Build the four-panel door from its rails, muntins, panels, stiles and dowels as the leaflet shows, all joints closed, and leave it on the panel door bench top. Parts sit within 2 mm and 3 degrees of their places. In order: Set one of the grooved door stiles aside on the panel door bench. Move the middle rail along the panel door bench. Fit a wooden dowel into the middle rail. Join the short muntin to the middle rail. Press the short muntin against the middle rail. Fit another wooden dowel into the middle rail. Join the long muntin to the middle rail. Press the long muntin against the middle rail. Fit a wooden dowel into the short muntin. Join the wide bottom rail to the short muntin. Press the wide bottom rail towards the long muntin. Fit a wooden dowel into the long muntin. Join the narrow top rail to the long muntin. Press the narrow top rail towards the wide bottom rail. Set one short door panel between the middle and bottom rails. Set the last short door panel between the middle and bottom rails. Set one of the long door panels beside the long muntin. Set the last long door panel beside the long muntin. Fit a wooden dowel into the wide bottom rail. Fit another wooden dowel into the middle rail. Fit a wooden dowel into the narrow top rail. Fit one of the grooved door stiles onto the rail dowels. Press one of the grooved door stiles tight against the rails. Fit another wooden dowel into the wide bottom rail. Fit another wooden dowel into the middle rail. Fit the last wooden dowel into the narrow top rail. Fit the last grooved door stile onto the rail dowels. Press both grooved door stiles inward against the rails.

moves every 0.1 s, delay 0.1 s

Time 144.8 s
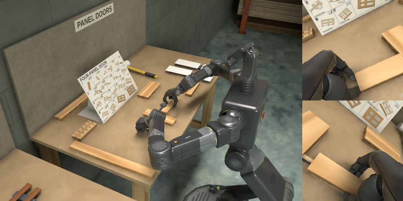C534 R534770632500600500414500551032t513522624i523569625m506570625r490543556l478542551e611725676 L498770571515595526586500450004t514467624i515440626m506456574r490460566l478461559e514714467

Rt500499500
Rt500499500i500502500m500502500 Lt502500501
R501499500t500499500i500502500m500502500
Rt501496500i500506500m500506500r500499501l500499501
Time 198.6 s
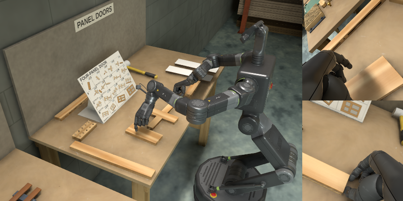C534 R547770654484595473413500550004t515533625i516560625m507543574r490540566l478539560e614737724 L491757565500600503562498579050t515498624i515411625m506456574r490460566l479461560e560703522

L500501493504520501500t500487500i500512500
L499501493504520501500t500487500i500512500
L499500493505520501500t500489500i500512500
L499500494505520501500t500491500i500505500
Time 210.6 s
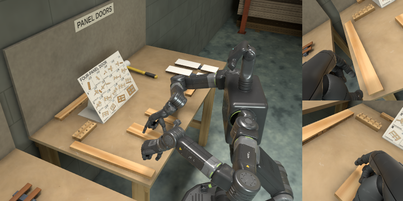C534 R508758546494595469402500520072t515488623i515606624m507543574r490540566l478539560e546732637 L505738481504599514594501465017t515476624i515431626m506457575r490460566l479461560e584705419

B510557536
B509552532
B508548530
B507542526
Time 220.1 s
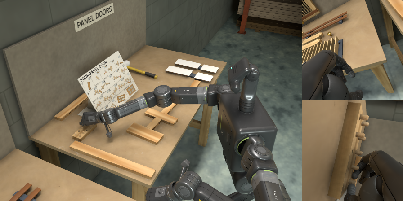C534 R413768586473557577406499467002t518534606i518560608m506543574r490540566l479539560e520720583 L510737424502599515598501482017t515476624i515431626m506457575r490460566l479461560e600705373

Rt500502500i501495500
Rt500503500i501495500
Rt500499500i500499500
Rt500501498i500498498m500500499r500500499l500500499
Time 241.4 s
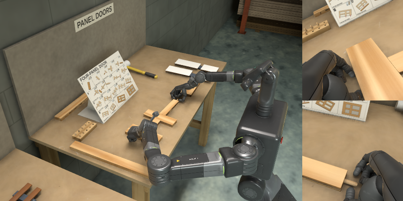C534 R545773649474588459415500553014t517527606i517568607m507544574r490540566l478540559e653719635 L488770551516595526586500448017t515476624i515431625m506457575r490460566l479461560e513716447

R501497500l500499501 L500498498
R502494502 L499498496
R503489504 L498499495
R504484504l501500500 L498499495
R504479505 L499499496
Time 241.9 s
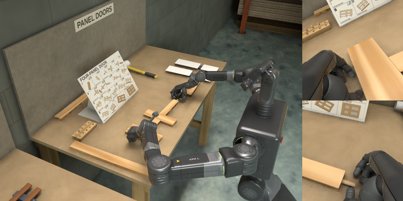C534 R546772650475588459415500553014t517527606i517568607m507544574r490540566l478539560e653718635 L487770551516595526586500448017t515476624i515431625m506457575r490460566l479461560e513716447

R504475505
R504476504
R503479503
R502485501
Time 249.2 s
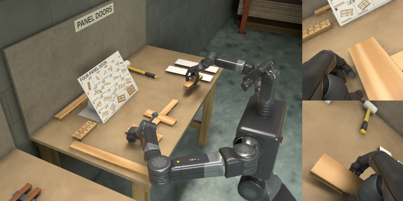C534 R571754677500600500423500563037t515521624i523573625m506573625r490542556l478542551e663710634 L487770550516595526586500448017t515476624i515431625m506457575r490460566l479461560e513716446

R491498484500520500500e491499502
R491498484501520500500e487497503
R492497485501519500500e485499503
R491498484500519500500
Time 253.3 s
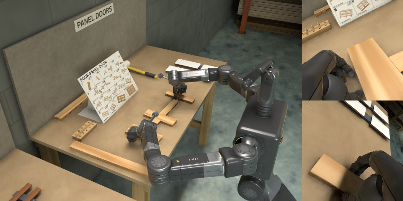C534 R547770660500600500551500586037t515521624i523573625m506573625r490542556l478542551e613712629 L487770551516595526586500448017t515476624i515431625m506457575r490460566l479461560e513716447

R498499494
R498499494
R498499494
R498499495
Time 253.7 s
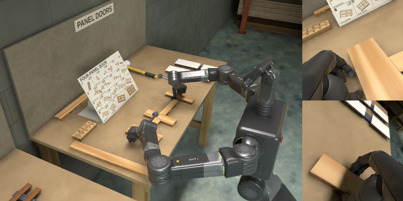C534 R546770658500600500551500586037t515521624i523573625m506573625r490542556l478542551e612712629 L487770551516595526586500448017t515476624i515431625m506457575r490460566l479461560e513716447

R498499496 L501499499
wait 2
R501499499
R502499501
R503499503
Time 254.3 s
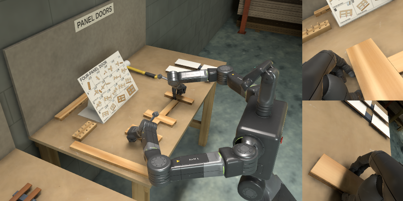C534 R546770657500600500551501586037t514521624i523573625m506573625r490542556l478542551e611712629 L488770551516595526586500448017t515476624i515431625m506457575r490460566l479461560e513716447

R504499504
R504499504
R504499504
hold
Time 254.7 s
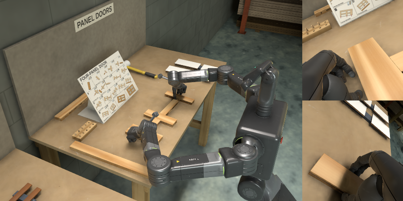C534 R546770658500600499551501586037t515520624i523572625m506573625r490542556l478542551e612712629 L487770550516595527586500448017t515476624i515431625m506457575r490460566l479461560e513716447

hold
hold
R501499501 L502499500500499500500
R501499503 L503499501
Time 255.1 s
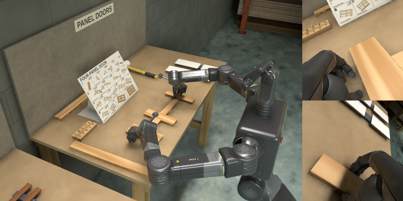C534 R547770659500600500551501586037t515520624i523572625m506573625r490542556l478542551e613712629 L487770551516595527586500449017t515476624i515431625m506457575r490460566l479461560e513716447

R501498505501499499500 L504499502500499500500
R501498504
R501499502 L502499501
hold
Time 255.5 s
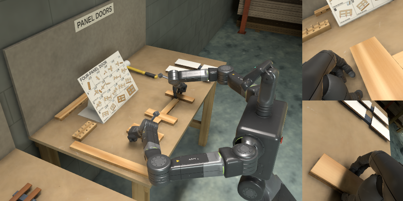C534 R547770661501600500550500587037t515520624i523572625m506573625r490542556l478542551e612712629 L488770552516595527586500450017t515476624i515431625m506457575r490460566l479461560e513716447

R500499498
R499499497
R498499495
R497499493
R497499492 L500499498
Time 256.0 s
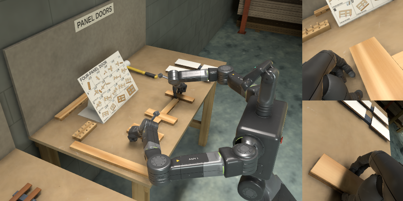C534 R547770661500600500550500587037t515521624i523573625m506573625r490542556l478542551e612712629 L489770552516595527586500450017t515476624i515431625m506457575r490460566l479461560e513716448

R497499493
hold
hold
hold
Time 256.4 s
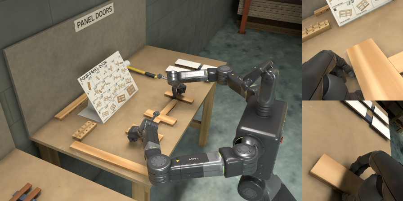C534 R546770659500600500550500587037t515521624i523573625m506573625r490542556l478542551e611712629 L488770552516595527586500450017t515476624i515431625m506457575r490460566l479461560e513716447

R501499500
R502499502
R503499503
R504499505
R504499505
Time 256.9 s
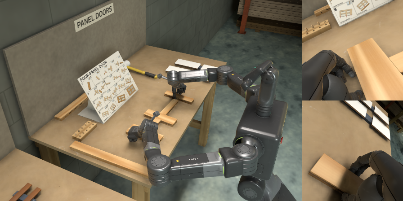C534 R546770660500600500550500587037t515520624i523572625m506573625r490542556l478542551e612712629 L488770551516595527586500450017t515476624i515431625m506457575r490460566l479461560e513716447

R504499504
hold
hold
hold
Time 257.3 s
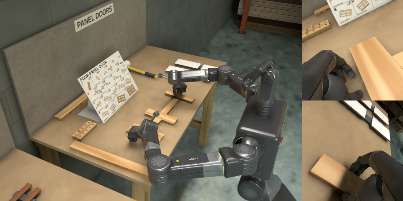C534 R547770661500600500550500587037t515520624i523572625m506573625r490542556l478542551e612712629 L488770551516595527586500450017t515476624i515431625m506457575r490460566l479461560e513716447

R501499501 L502499500
R502499503 L504499501500499500500
R502499504 L505499502
R502500504 L504499502500499500500
R501500503501499500500
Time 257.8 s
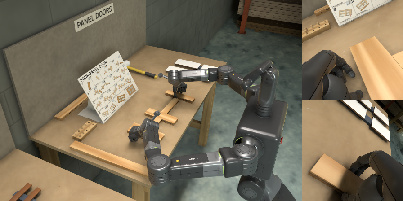C534 R547770662500600500550500587037t515520624i523572625m506573625r490542556l478542551e612712629 L490770552516595527587500450017t515476624i515431625m506457575r490460566l479461560e513716448

hold
R500499498 L501499500
R499500496500500500500
R498500495
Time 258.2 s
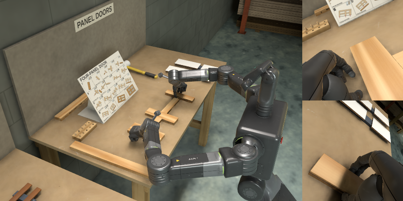C534 R547770663500600501549499587037t515521624i523573625m506573625r490542556l478542551e613712629 L490770553516595527587500451017t515476624i515431625m506457575r490460566l479461560e513717449

R497499493
R497499492t504532490i499482496m500482494r500501500
R497500493
R498500495
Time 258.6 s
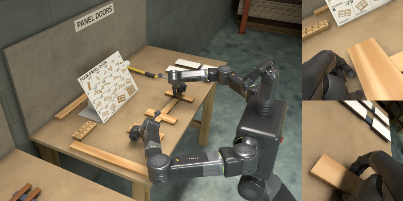C534 R546770661500600500549500587037t515521624i524573625m506573625r490543556l478542551e612712629 L490770553516595527587500451017t515476624i515431625m506457575r490460566l479461560e513717449

hold
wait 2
R501499499
R501499501
R502500502e500497500
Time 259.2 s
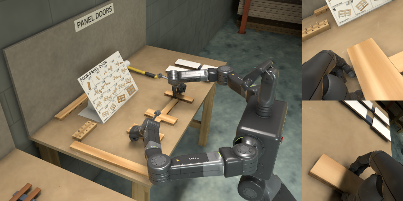C534 R546770661500600500549500587037t515521624i524573626m507573625r490543556l478542551e612713629 L490770553516595527587500451017t515476624i515431625m506457575r490460566l479461560e513717449

R503500504
R504499505
R504499505
hold
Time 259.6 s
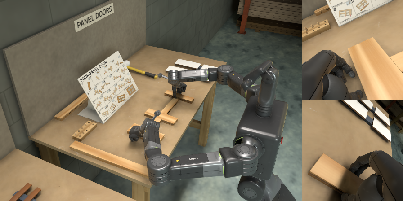C534 R547770662500600500549500587037t516520624i524572626m507572625r490543556l478542551e612712629 L490770552516595527587500451017t515476624i515431625m506457575r490460566l479461560e513717448

hold
hold
R502499503 L502498500
R503499505 L503498500500499500500
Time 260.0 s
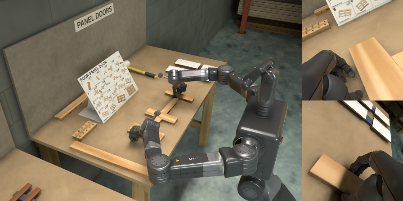C534 R547770663500600500549500587037t516520624i524572626m507572625r490543556l478542551e612712629 L490770553516595527587500451017t515476624i515431625m506457575r490460566l479461560e513717449

R503499506 L503499501
R502499505501499500500 L503499501
hold
hold
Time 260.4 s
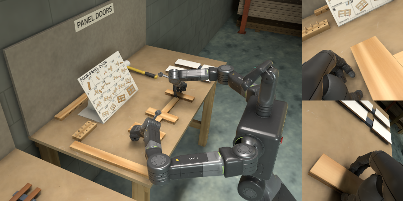C534 R547770665500600501548499587037t516520624i524572626m507572625r490543556l478542551e613712629 L491770553515595527587500452017t515476624i515431625m506457575r490460566l479461560e513717449

R500499498
R499499496
R498499495
R497499493
R497499493t504531490m499483493
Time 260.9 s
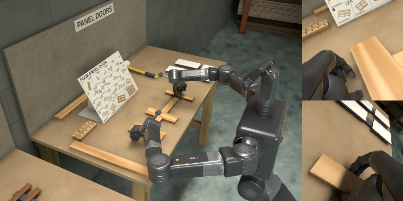C534 R547770664500600501549499587037t515520624i524572626m507572626r490543556l478542551e612712629 L491770554515595527587499451017t515476624i515431625m506457575r490460566l479461560e513717449

R497499493
hold
hold
hold
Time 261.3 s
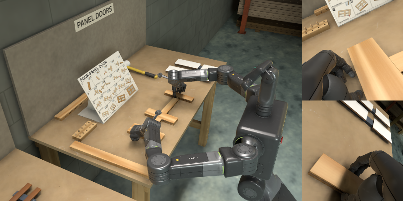C534 R546770662500600501548499587037t516520624i524572626m507572625r490543556l478542551e612712629 L491770553515595527587499452017t515476624i515431625m506457575r490460566l479461560e513717449

R501499499
R502499501
R503499503
R504499504t503533490
R504499505
R503499504
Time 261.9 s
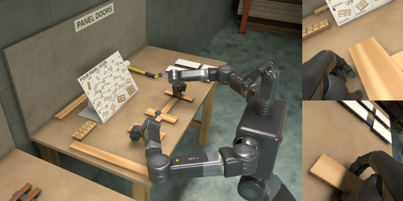C534 R547770664500600501548499588037t516520624i524572626m507572625r490543556l478542551e613712629 L491770553515595527587499452017t515476624i515431625m506457575r490460566l479461560e513717449

hold
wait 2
R502500500t501517496i499491498m500492497
Rt501500500i500499500m500499500
Rt500499500i500501500m500501500
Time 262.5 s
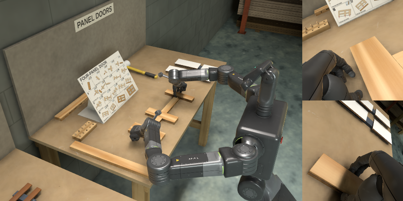C534 R547770664500600501548499587039t516518624i524572626m507572625r490543556l478542551e613712629 L491770553515595527587499452017t515476624i515431626m506457575r490460566l479461560e513717449

R501499500t500499500i500502500m500502500
Rt499500500i500503500m500503500
Rt500499500i500503500m500503500
Rt499495500i500508500m500508500r500499502l501498502
